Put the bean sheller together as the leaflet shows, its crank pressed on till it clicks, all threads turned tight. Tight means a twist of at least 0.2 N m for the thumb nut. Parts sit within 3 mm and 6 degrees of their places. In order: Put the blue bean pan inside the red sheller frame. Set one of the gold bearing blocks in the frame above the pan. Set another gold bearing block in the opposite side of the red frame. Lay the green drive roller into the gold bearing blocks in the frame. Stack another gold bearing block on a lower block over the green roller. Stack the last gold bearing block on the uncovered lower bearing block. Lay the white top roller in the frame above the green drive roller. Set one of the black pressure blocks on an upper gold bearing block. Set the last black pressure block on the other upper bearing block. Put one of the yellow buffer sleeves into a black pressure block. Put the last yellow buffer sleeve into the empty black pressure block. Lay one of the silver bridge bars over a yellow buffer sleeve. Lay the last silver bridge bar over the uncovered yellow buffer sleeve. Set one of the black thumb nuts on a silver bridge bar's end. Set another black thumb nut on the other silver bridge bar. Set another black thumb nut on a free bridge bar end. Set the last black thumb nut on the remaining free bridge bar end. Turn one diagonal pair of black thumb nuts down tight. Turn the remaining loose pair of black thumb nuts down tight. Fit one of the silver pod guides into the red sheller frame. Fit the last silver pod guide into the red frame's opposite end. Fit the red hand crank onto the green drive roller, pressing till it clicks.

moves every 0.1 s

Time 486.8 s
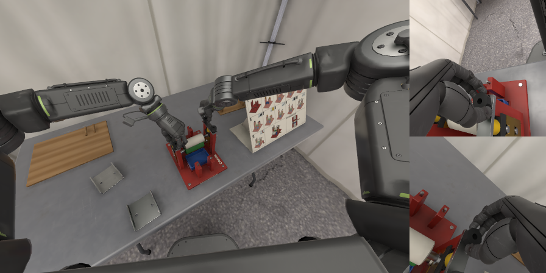C550 R505600358500600499462501592019t511523604i520555605m504554605r492534549l482533544e578525308 L477600325499600500413499549019t514477604i520447606m505445605r492466548l482466543e402544291

R499499499501508500500t500499500i500501500m500501500 L501499500500511498500t500501500i500499500m500499500
R499499499501484500500i500502500m500502500 L501499500500475500500t500501500i500498500m500498500e487494489
R500499498500466499500t501500500i500503500m500502500 L501499500500447500500t499501500i500498500m500497500
R500499499500456500500t501499500i500503500m500503500 L500499499500432500500t499502500i500497500m500497500e471473470
R500499499500454500500t501496500i500504500m500506500r500500502l500500501 L500499499501429499500t499503500i500494500m500496500r500500502l500500501
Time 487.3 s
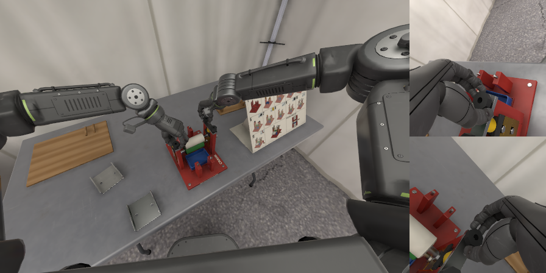C550 R505600358501600499437501578025t511520604i520558605m504557605r492534550l482533546e580526307 L477601326498600500400498506025t514480604i520443606m505442605r492467549l482466544e398542287

R500498500501457501500t501497500m501506500l501499502 L501498499501434499500i499494499r500500503
R501499500501460501500m501504500 L501498498500439498500t499502500i499496499l501502503e499462486
R501499500501461501500m501501500r500500502l500500501 L502498498500442498500i500499500l501502503e502479494
R501500499500461501500m500499500l500500501 L501498498500441498500r500500502
R500500499500458501500r500500502l500500501 L502498500501437499500
